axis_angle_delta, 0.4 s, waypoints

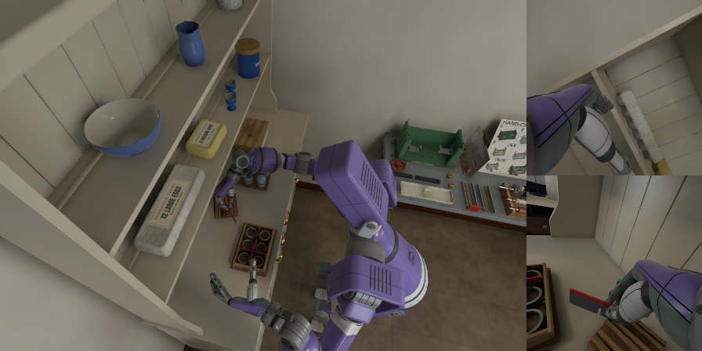R 606 -95 94, -18 29 -94, 72 69 8, 0, tips 15 40 124, 23 53 126, 7 53 126, -10 42 57. L 439 258 394, 54 -84 11, -84 -53 12, 96, tips 15 12 123, 21 -106 124, 4 -106 125, -13 -107 122. Base. Camera 294 497 1197, 14 -58 -80, -97 -24 0

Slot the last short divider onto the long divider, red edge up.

right position: -5.5 3.8 0.6; rotation: -0.05 -0.04 1.00 17.6; gripper: 0.0; thumb: 0.2 1.7 -0.6; index: -0.2 -0.8 -0.3; middle: -0.1 -0.8 -0.5; ring: 0.0 0.0 0.0
base: 0.0 0.0 0.0
